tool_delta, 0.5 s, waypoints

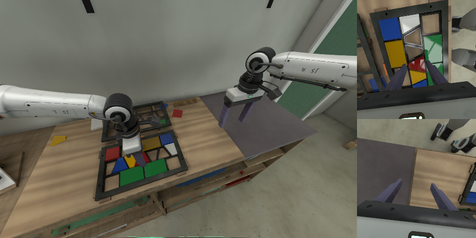R 237 389 362, 0 100 0, -95 0 -31, 96. L -153 460 234, 0 100 0, 32 0 -95, 65. Base. Head 0 46. Camera 502, 0 72 70, 100 0 0

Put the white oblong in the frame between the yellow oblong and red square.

R500500500 L469459461500500499534 B500500500
